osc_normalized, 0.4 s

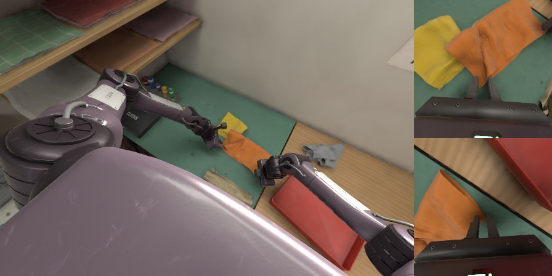R 459 -22 21, 14 11 -98, -78 -60 -18, 16. L 496 218 23, 30 -40 -87, -79 -61 0, 20. Base. Head 35 59. Camera 112 40 806, 41 29 -86, 57 -82 0

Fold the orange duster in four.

[-0.002, -0.014, 0.078, -0.001, 0.002, 0.013, 0.71, -0.048, 0.061, 0.055, -0.002, 0.003, 0.006, 0.64, 0.000, 0.000, 0.000, 0.000, 0.000]
